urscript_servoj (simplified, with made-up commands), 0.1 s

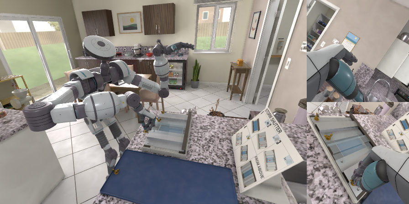R joints 118 57 -95 121 83 -62 19, 615 -146 130, -12 -12 -99, 67 72 -17, 0, tips 23 53 152, 33 59 154, 9 62 154. L joints 72 33 8 135 17 -95 83, 654 373 563, 91 -35 -24, -42 -85 -33, 119, tips 21 14 152, 30 -130 154, 6 -130 154. Torso joints 480. Base. Camera 1141 -798 731, -52 74 -44, 83 56 -5
right: servoj([2.0535, 0.9988, -1.6590, 2.1057, 1.4549, -1.0781, 0.3288])
right: rq_move(255)
right: set_thumb([0.023, 0.053, 0.152])
right: set_index([0.033, 0.059, 0.154])
right: set_middle([0.009, 0.062, 0.154])
left: servoj([1.2633, 0.5787, 0.1392, 2.3501, 0.3016, -1.6647, 1.4454])
left: rq_move(0)
left: set_thumb([0.021, 0.014, 0.152])
left: set_index([0.030, -0.130, 0.154])
left: set_middle([0.006, -0.130, 0.154])
set_torso([0.480])
set_base([0.000, 0.000, 0.0000])

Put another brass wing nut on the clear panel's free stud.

right: servoj([2.0390, 0.9328, -1.6436, 2.0689, 1.5349, -1.0703, 0.1641])
right: set_thumb([0.023, 0.060, 0.149])
right: set_index([0.032, 0.056, 0.152])
right: set_middle([0.009, 0.058, 0.152])
left: servoj([1.2611, 0.5784, 0.1404, 2.3498, 0.3025, -1.6628, 1.4450])
set_base([0.000, 0.000, -0.0001])
